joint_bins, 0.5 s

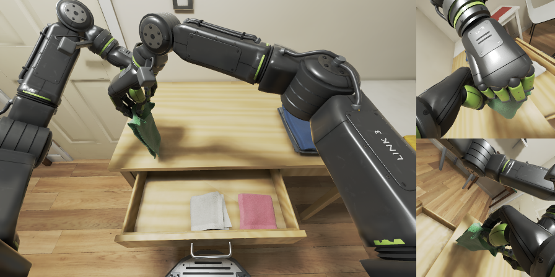R joints 98 -3 -83 68 106 -62 -24, 459 199 1039, 7 3 -100, -4 100 3, 2, tips 14 40 124, 19 58 125, 4 56 126, -13 51 121, -28 53 109. L joints 76 32 -40 67 98 -104 -50, 535 187 1040, -7 -6 -100, -3 100 -6, 0, tips 15 -34 124, 22 -50 126, 3 -48 126, -12 -46 122, -27 -49 110. Torso joints 380. Base. Head 0 49. Camera 103 3 1346, 66 0 -75, 0 -100 0

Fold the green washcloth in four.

122 133 118 114 136 128 104 0 128 128 128 128 127 129 128 128 128 128 128 128 128 128 128 127 109 123 98 118 142 109 0 128 128 128 128 128 128 128 128 128 128 128 128 128 128 128 128 128 128 128 128 128
